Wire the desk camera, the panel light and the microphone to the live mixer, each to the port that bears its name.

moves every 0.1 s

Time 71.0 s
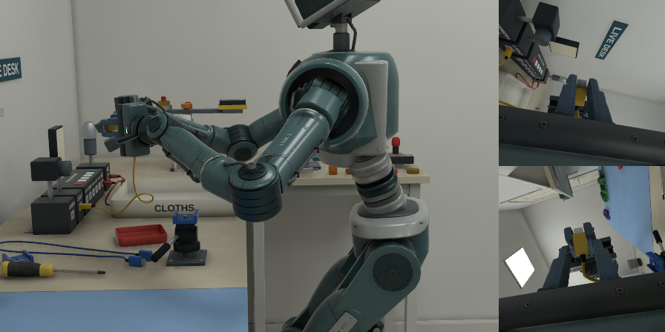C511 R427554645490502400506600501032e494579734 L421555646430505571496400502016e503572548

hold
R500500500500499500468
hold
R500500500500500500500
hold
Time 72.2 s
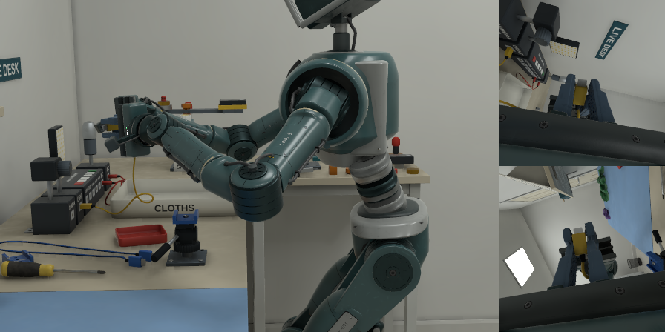C511 R427554645491502400506600501016e494579734 L421555645430505571495400502024e504571548

R500501502501500500500 L515499485500499500500
R499505506504501501500 L519502481500497497500
R497510511508503503500e501498510 L519506479501494493500e526496488
R495516519514504506500e501496517 L514512481502489487500e521512498
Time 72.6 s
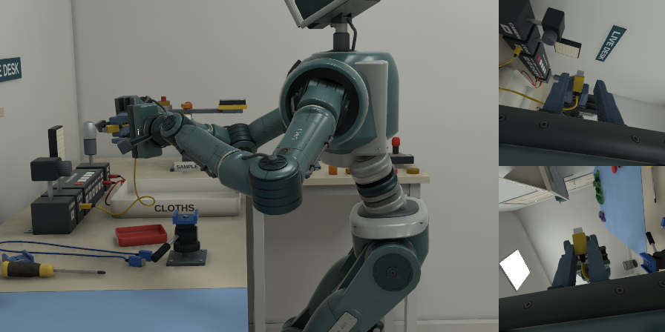C511 R427556648489507401505600507016e494578736 L428556637427508568491400502036e513567542

R493520526518505507500 L509518482503484482500e513524506
R492522529520506508500 L506521483503480479500e502525511
R492524530521507508500 L506523484502478477500
R492524530521507508500 L506523484503478476500
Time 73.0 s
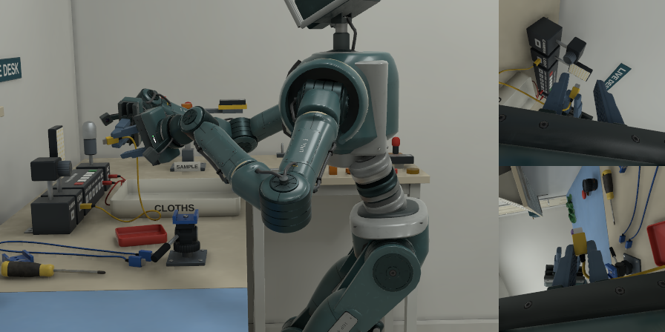C511 R424565659478532408496594534016e495575746 L431564630417528547464407492036e515576545

R492523531521506508500 L507524484503478476500
R492523532522506508500 L508525484503478476500e478504512
R491523532522506508500 L509524484502478476500
R491522532521507508500 L509524483502478476500
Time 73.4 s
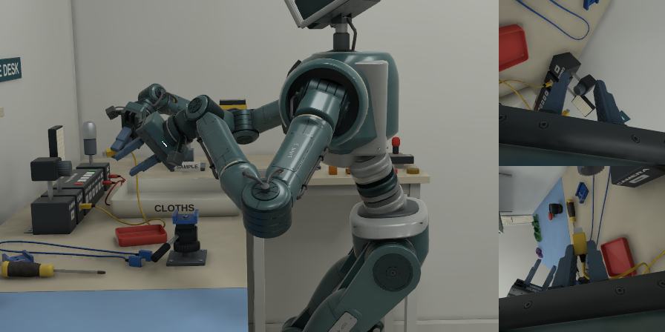C511 R420575672465555424490578562016e497570755 L435574624420555523440425473036e507579551

R492522532521507508500 L509524484503479476500
R492522532521506508500 L511524485503479476500e479495510
R492521532521506508500 L512524486502478476500e479482502
R492521533521506508500 L512523484502478476500e482476498
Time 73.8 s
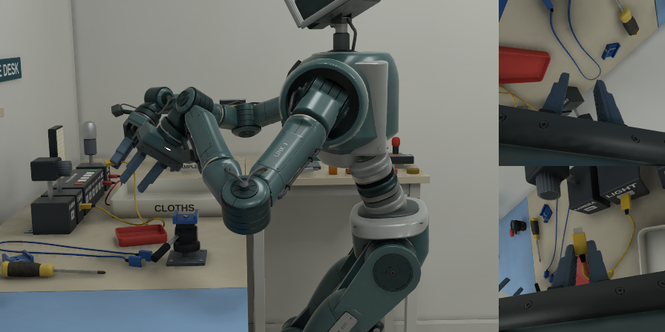C511 R417584685451570448489554583016e498566761 L439584617439579504430449450036e498578555

R492520533521507508500 L512522485503478477500e487479497
R492520532521507508500 L512522486503478476500e488479497
R493519532521506508500 L513521487503478476500e490480497
R492520533521506508500 L513520487503478476500e493481496
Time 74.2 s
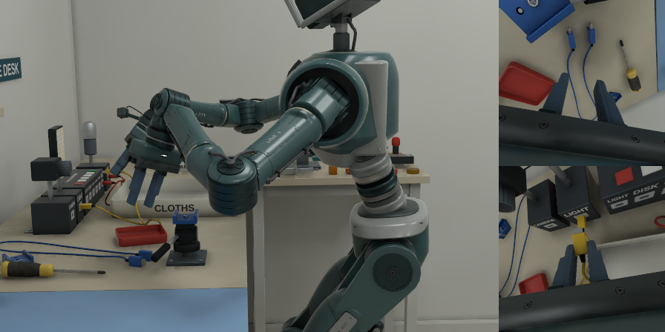C511 R413593698439575475493526596016e500564764 L444593612470595492437474427036e493569554

R492520531520506508500 L514520488503479477500e495482496
R490522525516505507500 L513519489503479478500e497483495
R489523518512504505500 L512517491503481480500e497486497
R489520510 L509512493503485484500e498490498
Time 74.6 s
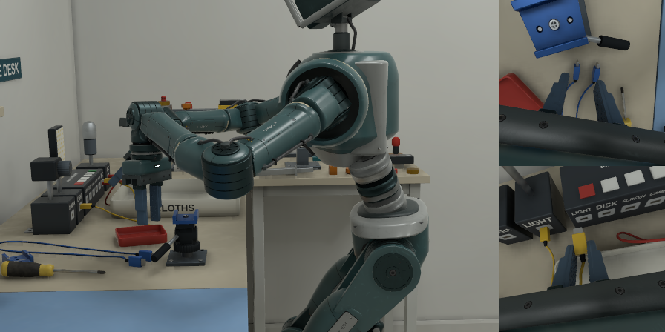C511 R409602709431572497499502600016e500566764 L449601607504600492456495410036e491562552

R492514504503501501500 L506508495502491489500e499493498
R496507501501500500500 L503503498501496495500e499497500
hold
hold
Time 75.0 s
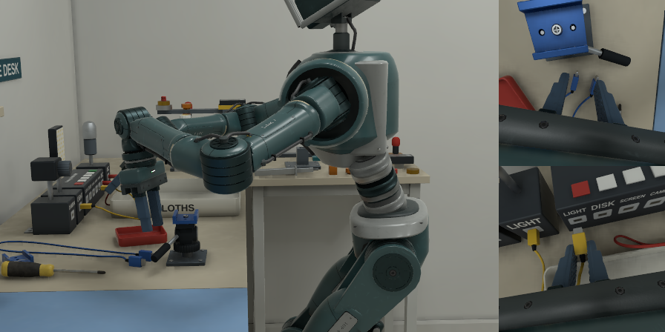C511 R407605710431572500499500600016e500567763 L451603606515599495464500407036e491560552

hold
R494501500
R488503499
R484507499
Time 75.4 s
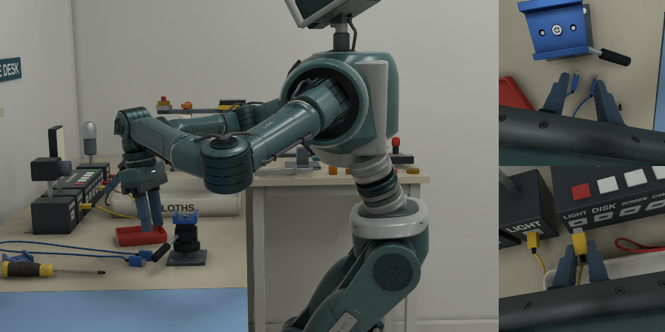C511 R405606710431572499499500600016e499567761 L451603606515599494464500407036e491560552

R485511499
R491513500
R497513500
R500511500
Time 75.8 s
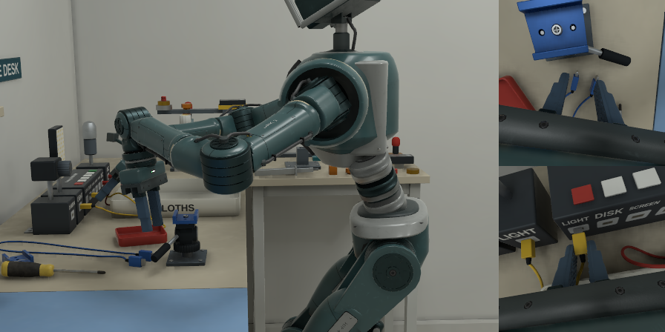C511 R400611710431572499499500600016e497569758 L451603606515599494464500407036e491560552

R500508500
hold
hold
hold
R499501500
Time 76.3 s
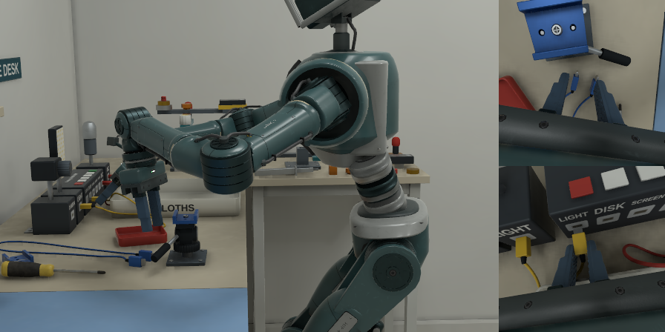C511 R400613710431572499499500600016e498569757 L451603606515599494464500407036e491560552

R496501500
R494500500
R492498499
R490498500
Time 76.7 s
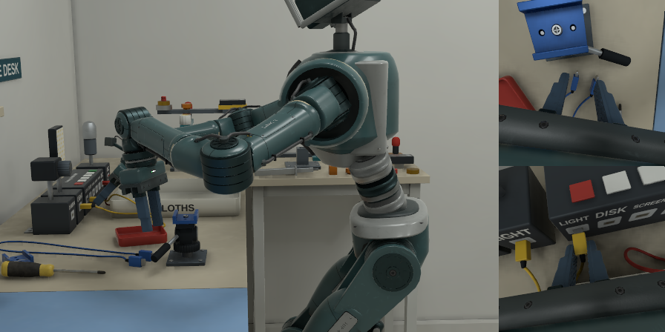C511 R399613710431572500499500600016e497569756 L451603606515599494464500407036e491560552

R489498500
R488497500 L499501500
R488496500
hold
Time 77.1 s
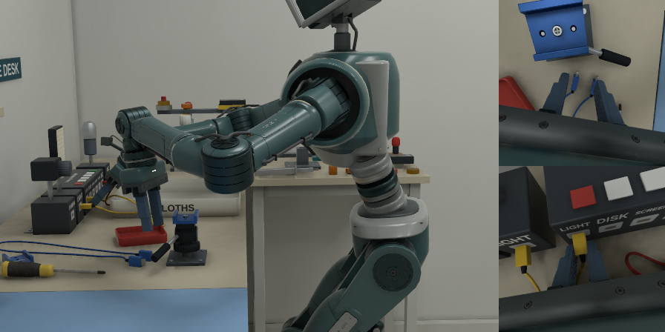C511 R397613710432574500499500600016e495568754 L451603606514599494464500407036e491561552

hold
R491497500
R494498500
R498499500
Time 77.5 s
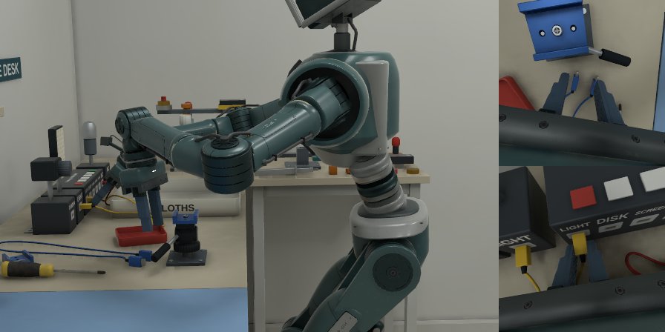C511 R397613710433574500499500600016e495568754 L451603606515599494464500407036e491561552

R501500500
R502500500
hold
hold
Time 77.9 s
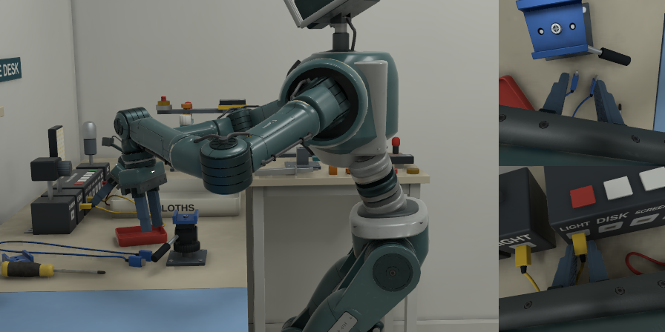C511 R397613710431572499499500600016e496569755 L451603606515599494464500407036e491561552

R502500499500500500513 Le500497499
L500501500
R503496500 L500503501e499495499
R503491501 L500505501e499495499
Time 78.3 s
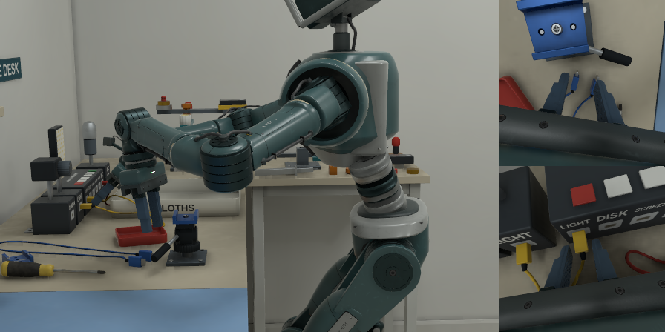C511 R398613710431572500499500600029e496569755 L451604606515599494463500407036e491559552

R507482500 L500505501e499497500
R512475501 L500505502
R518471504500499501500 L500505502
R525469509 L500505502500501500500
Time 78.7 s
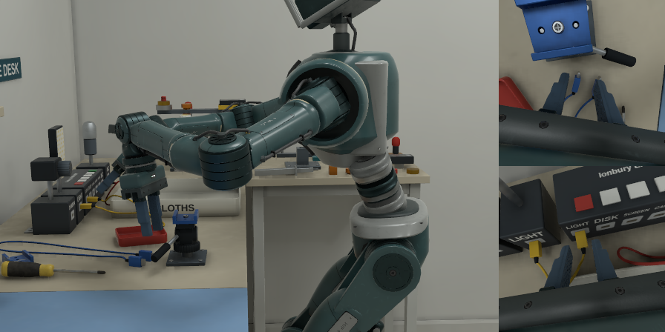C511 R403603711430571499499500600029e498566761 L451606607515599494464500407036e490559552

R532468516500499501500 L500505502
R537466523499499502500 L500505502
R541466529500498502500 L499506502
R543466532500497502500 L499506502
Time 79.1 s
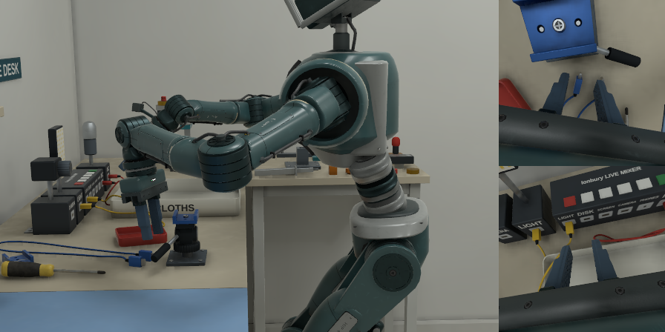C511 R418589719428570498497500600029e508562776 L451608607515599494463500407036e490560552

R541468531500497502500e538481538 L500505502500501500500
R538471529500498502500 L500504502
R529478522 L500503501
R518486514500499501500 L500502500
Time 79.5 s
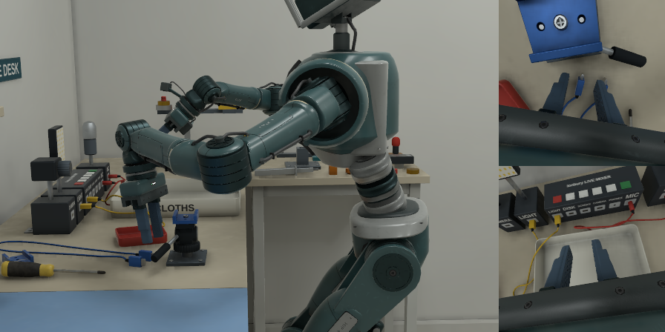C511 R433578731426567496494500600029e523555789 L451610608515599494462500407036e490561553

R508493507
hold
hold
hold
hold
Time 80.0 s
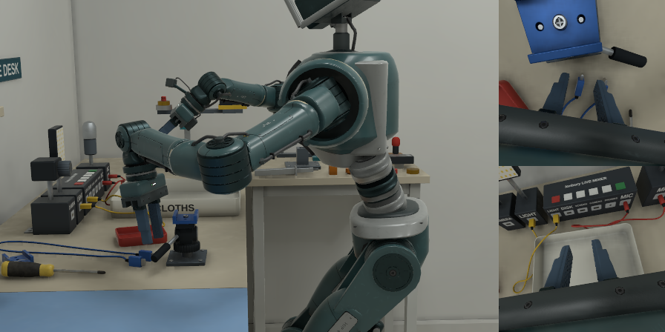C511 R435576732426567495493500600029e525554790 L451610608515599494462500407036e490561553

L500505500
L500511500
L500516500
L500518500
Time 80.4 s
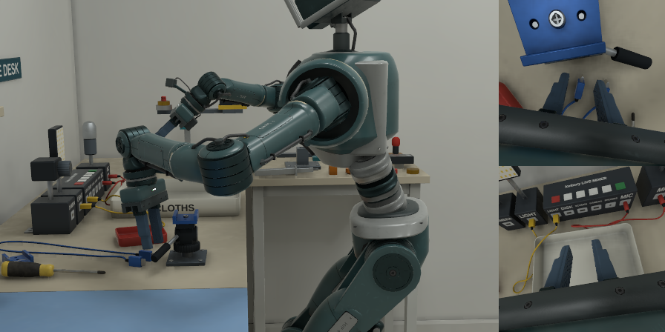C511 R435576732426567495493500600029e525554790 L451614608515599494462500407036e490562553

L500518500
L500516500
L501512500
L500507500
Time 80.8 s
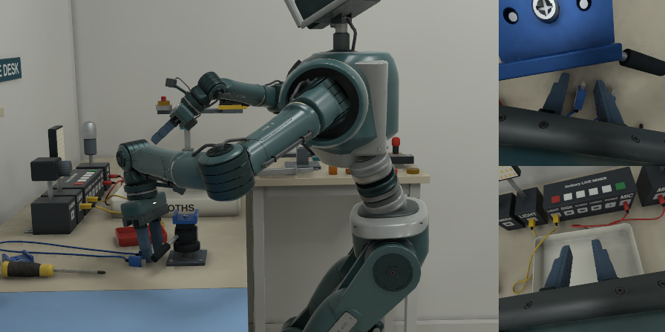C511 R435576732426567495493500600029e525554790 L451620608515599494462500407036e491564553

L500503499
hold
R500500500
L500502500
R500500500500500500508 L500502500500500500464
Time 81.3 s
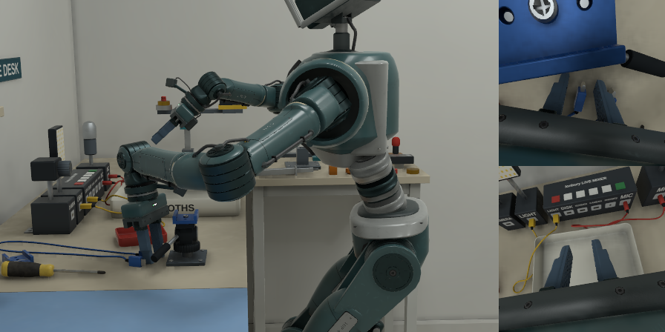C511 R436576732426567495493500600029e525554790 L451621608514599494462500407036e491564553

hold
hold
hold
hold
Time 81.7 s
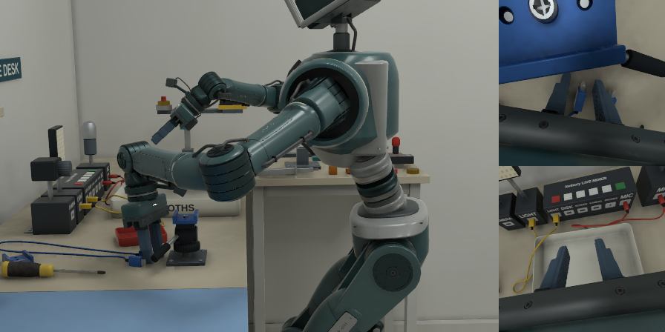C511 R436576732426567495493500600037e525554790 L451621608514599494462500407027e491564553

hold
hold
hold
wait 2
R500499499 L501501500
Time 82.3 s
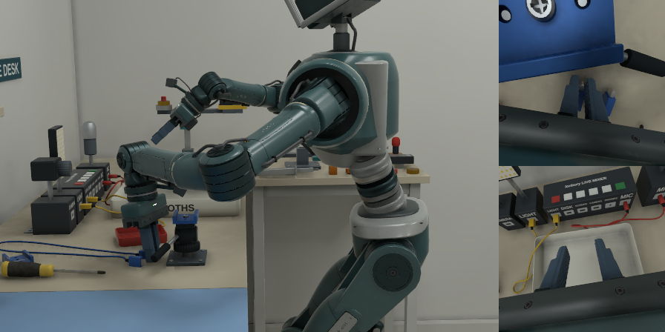C511 R436576732426567495493500600037e525554790 L451621608514599494462500407010e491564553

R499497494498499499500 L501497500
R499493487497498497500 L500490501
R498488477495497495500 L498478501500503502500
R498483468494496494500 L496469502500507504500
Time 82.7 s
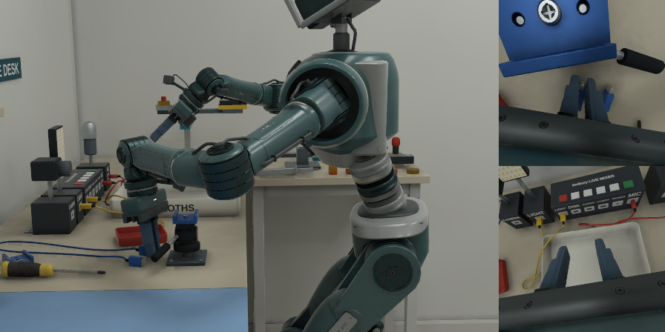C511 R435573727429569490491504599037e522553788 L451617608514599494461500408010e491563553

R498480462492495493500 L492464505501515507500
R498478459491494492500 L488463508503521510500
R497479459491494491500 L486463509503525512500
R497478458492494492500 L485463510503527513500
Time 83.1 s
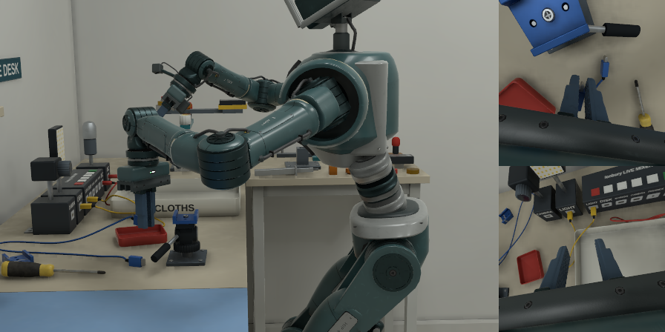C511 R434564711438575477484517597037e510550781 L446601611499600496438496422010e490558552

R498478458492494492500 L484462511503528514500
R498478459492494492500 L485462511503528514500
R498477459491494492500 L485462511503528515500
R498477458491494492500 L485462512503528514500
